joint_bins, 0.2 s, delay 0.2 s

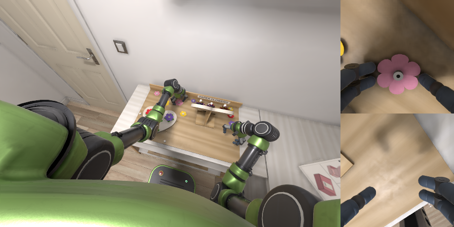R joints 19 -2 124 40 -105 122, 439 -274 112, 0 0 -100, -57 -82 0, 62, tips 0 -40 139, 12 39 140, -12 39 140. L joints -5 29 65 32 -70 125, 680 109 19, 0 0 -100, 56 -83 0, 62, tips 0 40 139, 12 -39 140, -12 -39 140. Torso joints 621. Base. Camera 99 18 811, 49 14 -86, 28 -96 0

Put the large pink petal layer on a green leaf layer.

128 128 128 128 128 128 125 128 128 128 128 128 128 128 128 128 128 128 127 128 129 127 93 128 125 126 128 132 126 128 131 126 128 128 128 128
